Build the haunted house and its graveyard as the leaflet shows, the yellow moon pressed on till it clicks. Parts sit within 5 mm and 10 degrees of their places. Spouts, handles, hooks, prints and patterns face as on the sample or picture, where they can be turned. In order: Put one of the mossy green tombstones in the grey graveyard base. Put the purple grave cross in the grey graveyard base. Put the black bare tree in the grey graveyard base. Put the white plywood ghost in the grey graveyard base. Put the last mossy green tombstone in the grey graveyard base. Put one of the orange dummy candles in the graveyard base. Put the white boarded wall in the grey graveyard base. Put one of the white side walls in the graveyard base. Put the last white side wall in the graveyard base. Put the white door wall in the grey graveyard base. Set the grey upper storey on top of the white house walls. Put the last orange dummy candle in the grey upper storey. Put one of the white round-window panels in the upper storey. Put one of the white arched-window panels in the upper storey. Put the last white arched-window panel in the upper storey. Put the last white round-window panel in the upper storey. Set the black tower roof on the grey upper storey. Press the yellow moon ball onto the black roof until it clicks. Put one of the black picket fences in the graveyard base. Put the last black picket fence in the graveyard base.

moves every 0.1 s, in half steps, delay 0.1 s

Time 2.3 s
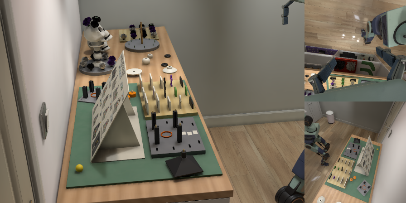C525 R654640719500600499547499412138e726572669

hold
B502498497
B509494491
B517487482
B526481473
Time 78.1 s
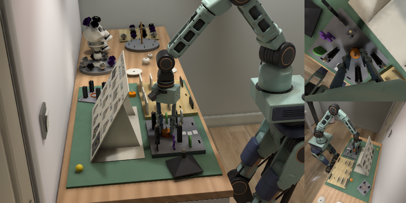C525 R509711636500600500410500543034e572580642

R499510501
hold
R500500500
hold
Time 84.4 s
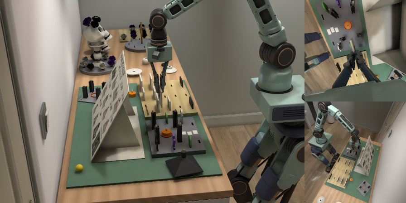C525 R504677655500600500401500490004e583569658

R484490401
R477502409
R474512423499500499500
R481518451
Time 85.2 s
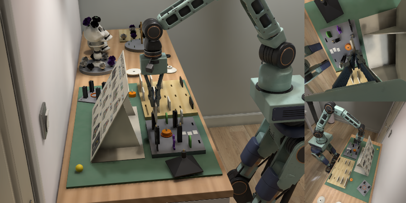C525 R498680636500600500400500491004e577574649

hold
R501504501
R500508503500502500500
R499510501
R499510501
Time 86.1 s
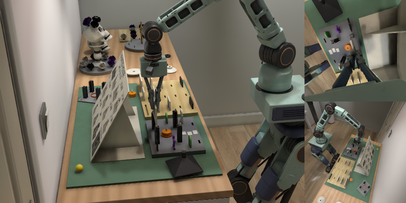C525 R498684636500600500400500492004e576575648

R500508500
R500508500501500501500
hold
hold
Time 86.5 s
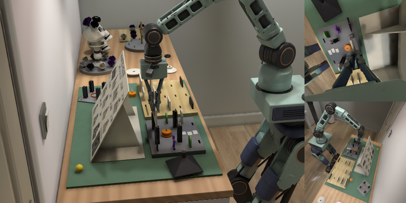C525 R498685636500600501400500492004e576575648

hold
R500506500
R500514500
R500528500
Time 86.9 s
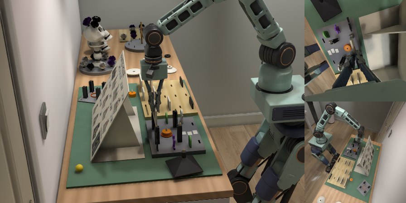C525 R498687636500600501400500492004e575576648

R500538500
R500544500
R500544500
R500542500
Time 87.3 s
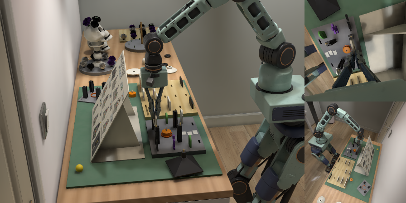C525 R498696636500600501400500492004e572579646

R500540500
R501530501
R501518501500500500512
R500508500
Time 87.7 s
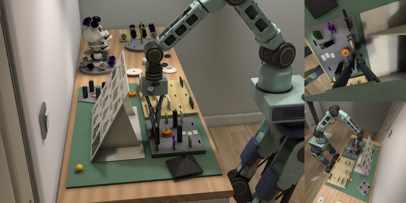C525 R498702636500600501400500492007e569581645

hold
hold
hold
R500500500
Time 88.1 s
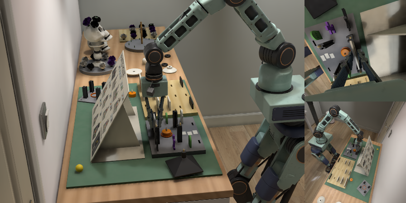C525 R498703636500600501400500492018e569581645

hold
hold
R500486500
R500470503
R500454508
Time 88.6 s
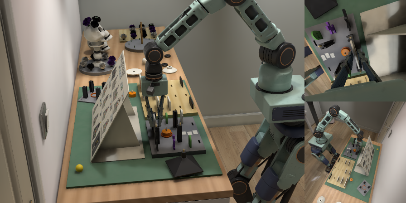C525 R498700636500600501400500492018e570580646

R500446520
R498450551
R497458581
R498470600
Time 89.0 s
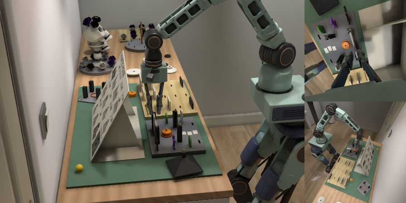C525 R498689647500600501400500492018e574575651

R496480605
R497486610
R497490610500498500504
R498492609
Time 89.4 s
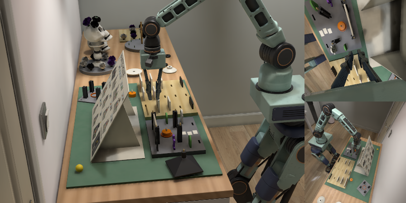C525 R498685673500600500400500491021e575573660

R498494606
R496496608
R497500610
R497502610
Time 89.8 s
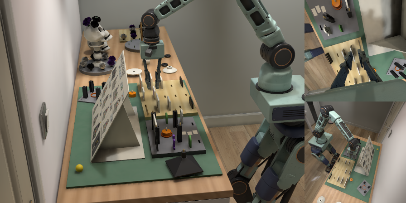C525 R497685693500600500400500491022e572574669

R496502608
R496504608
R496506608501498499500
R498508609
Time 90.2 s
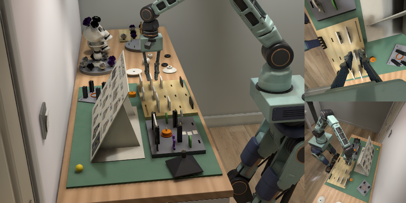C525 R497685717500600500400500490022e566578678

R498510609
R496514608
R496516605
R495522601501498501500
